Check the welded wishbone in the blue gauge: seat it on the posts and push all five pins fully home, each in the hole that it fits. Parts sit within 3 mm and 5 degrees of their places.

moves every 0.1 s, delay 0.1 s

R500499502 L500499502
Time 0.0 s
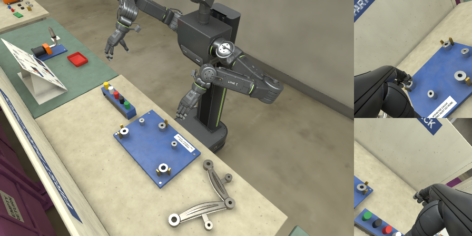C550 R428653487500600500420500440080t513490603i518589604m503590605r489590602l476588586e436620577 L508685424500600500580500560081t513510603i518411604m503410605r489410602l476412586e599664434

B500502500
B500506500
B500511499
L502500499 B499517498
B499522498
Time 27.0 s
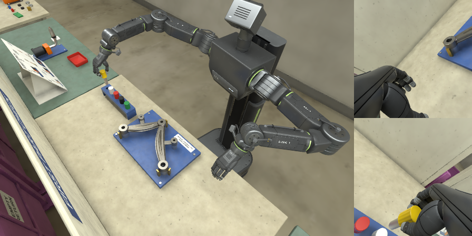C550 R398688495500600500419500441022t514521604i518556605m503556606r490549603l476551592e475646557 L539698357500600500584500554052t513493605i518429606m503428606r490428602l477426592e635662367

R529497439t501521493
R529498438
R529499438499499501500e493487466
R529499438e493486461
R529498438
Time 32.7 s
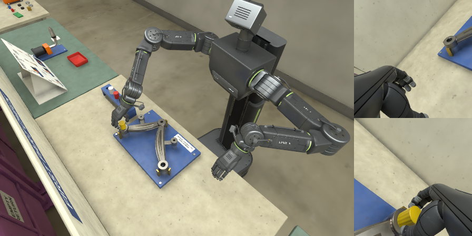C550 R428714429497600500419498441040t512513605i518566606m504566606r490561603l477563592e469646512 L539698357500600500584500554052t513493605i518429606m503428606r490428602l477426592e635663367

R498460509t501494500l501508500e503481510
R491465525500499500500r500504499l501505500e501485524
R485477542500498499500e499492537
R480490555e499499547
R477498561500498499500l500501500e500505550
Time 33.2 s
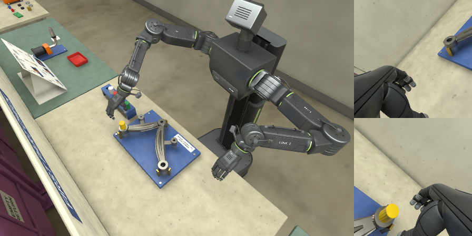C550 R423702440497600500420498440052t513507605i518571606m504571606r490572602l477574592e469640524 L539698357500600500584500554052t513493605i518429606m503428606r490428602l477426592e635662367

R477501563500498499500e502508550
R477502563500498499500e503511547
R478502563500498499500e505512545
R477502563500498499500e507512542
R477502563500498499500e508512538
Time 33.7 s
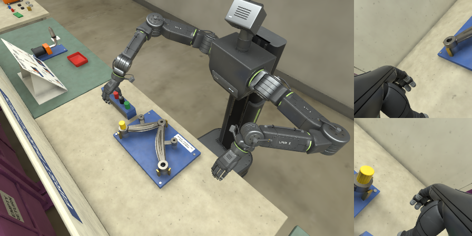C550 R413703466499600500422499437052t513507605i518571606m504571606r490572602l477575592e471644544 L539698357500600500584500554052t513493605i518429606m503428606r490428602l477426592e635663367

R477502562500498499500e509513535
R478502561500498499500e509513531
R479502558
R482504551501498500500
R486507541501498500500
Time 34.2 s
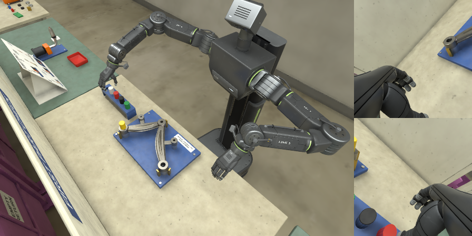C550 R404704491500600500424500435052t513507605i518571606m504571606r490572602l477575592e475650558 L539698357500600500584500554052t513493605i518429606m503428606r490428602l477426592e635662367

R490511530
R493516521
R496518513500500500500
R498518507
R500513503
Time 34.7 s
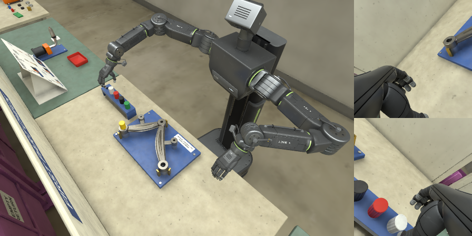C550 R400710500500600500425500434052t513507605i518571606m504571606r490572602l477575592e475654561 L539698357500600500584500554052t513493605i518429606m503428606r490428602l477426592e635662367

hold
hold
hold
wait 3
R502499499
hold
